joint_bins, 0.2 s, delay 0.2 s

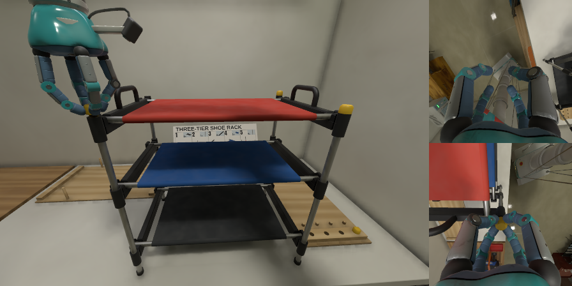R joints 101 16 -79 63 -78 89 133, 487 27 448, 0 0 -100, -40 92 0, 13, tips 0 -13 121, 15 0 122, 0 14 122, -12 0 121. L joints 93 73 -68 129 -71 102 76, 331 269 504, 0 19 -98, 100 0 0, 40, tips 0 27 123, 27 0 123, 0 -27 123, -26 0 123. Torso joints 666. Base. Head -26 23. Camera 160 -40 497, 83 -40 -39, -43 -90 0

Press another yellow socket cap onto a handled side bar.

127 128 128 129 128 127 128 1 128 128 128 128 128 128 128 127 128 128 128 128 128 128 128 128 128 128 128 82 128 128 128 128 128 128 128 128 128 128 128 128 128 128 128 128 128 128
